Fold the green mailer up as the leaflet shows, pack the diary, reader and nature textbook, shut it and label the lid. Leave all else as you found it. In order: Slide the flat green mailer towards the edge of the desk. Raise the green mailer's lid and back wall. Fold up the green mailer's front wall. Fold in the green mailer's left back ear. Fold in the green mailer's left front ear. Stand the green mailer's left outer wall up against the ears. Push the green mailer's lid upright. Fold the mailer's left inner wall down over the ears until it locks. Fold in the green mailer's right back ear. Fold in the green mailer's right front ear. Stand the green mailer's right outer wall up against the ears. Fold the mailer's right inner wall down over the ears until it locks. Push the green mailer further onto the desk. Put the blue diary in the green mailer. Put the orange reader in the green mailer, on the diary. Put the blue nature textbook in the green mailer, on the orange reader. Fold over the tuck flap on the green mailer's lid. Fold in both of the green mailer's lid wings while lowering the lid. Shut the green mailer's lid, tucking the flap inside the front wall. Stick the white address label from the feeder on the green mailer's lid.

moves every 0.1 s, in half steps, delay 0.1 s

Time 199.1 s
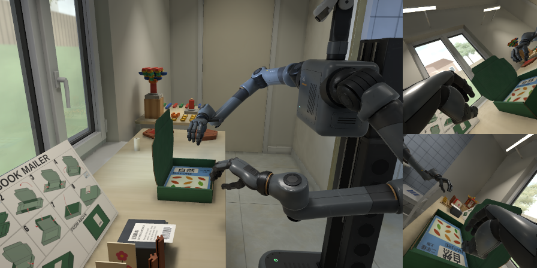C517 R497604551483581445475442423022t517527623i525566625m506566624r486566621e581536619 L517597438438564544552577463020t517471623i525435625m506435624r486435621e644576399

R491496508486508492500 L487490518503492502500
R487498510478514489500 L483486525504488501500
R485498514472516487500 L480484530506486502500
R484496515471518485500 L476482535506484502500
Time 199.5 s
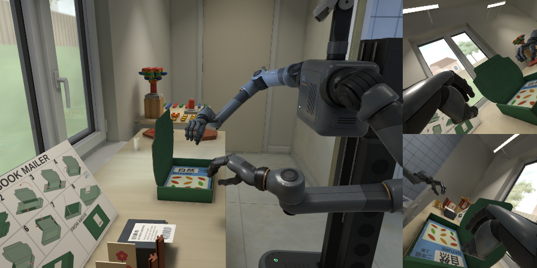C517 R495603553483575436465435433028t517525624i525569625m506569624r485569621e582539619 L514595442434563542554578469020t517471623i525435625m506435624r486435621e644579401

R483494512471518485500 L473480539507482500500
R485496514471518485500 L470476540509482502500
R485494514471518485500 L469474541507482500500
R483494512471518485500 L467474543508482499500
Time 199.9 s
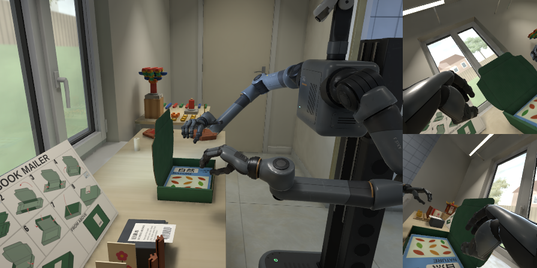C517 R491601556481559422447426457028t517524624i525569625m506569624r485569621e583545618 L507589451428560535557580482020t517471623i525435625m506435624r486435621e639586408

R483492512471516488500 L466474545508484496500
R486494512471516488500 L466472545508486496500
R484494511471518485500 L467472543506486495500
R486494512471518485500 L466474542506488492500
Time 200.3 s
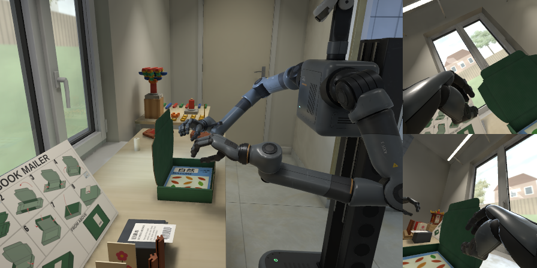C517 R487599558476545414437425478028t517524624i525569625m506569624r485569621e584549617 L500584460426560531561579493020t517471623i525435625m506435624r486435621e631590409

R486494512472518487500 L465474543506490492500
R484494511472518487500e505512496 L465472543504490491500e421506495
R486494509471516485500 L466472545503490490500e417504500
R486492509471516485500 L465472543503492490500
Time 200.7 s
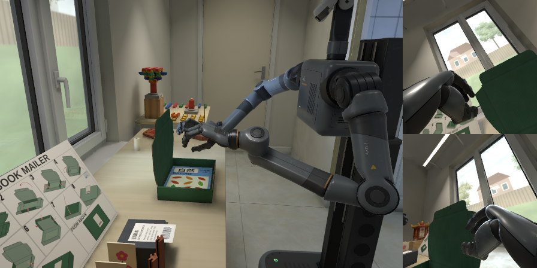C517 R484597560468528409428431504028t517524624i525569625m506569624r485569621e586552617 L492578469428564527566575501020t517471623i525435625m506435624r486435621e615592408

R487494510472518487500 L466472542501494488500
R487494510472518487500 L465472543498496489500
R486494509472518487500 L465472543497498488500
R486492509471518485500 L465470543497498488500
